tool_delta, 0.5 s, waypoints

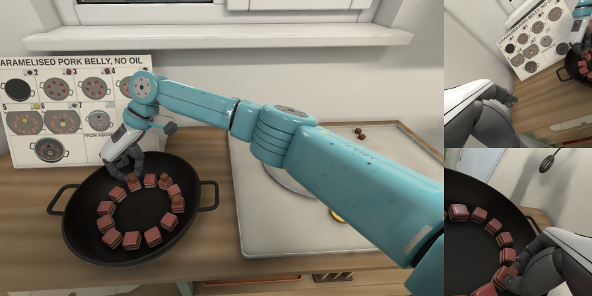R -229 383 331, 0 100 0, -85 0 -53, 4, tips 16 33 124, 16 58 125, 7 45 62. L -414 172 15, 0 100 0, 43 0 -90, 96, tips 15 12 123, 21 -106 124, 4 -106 125. Base. Head -26 42. Camera 436, 0 66 75, 100 0 0

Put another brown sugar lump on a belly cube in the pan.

R500500500500500500505t500496500i500503500m500500500 L500500500 E501500
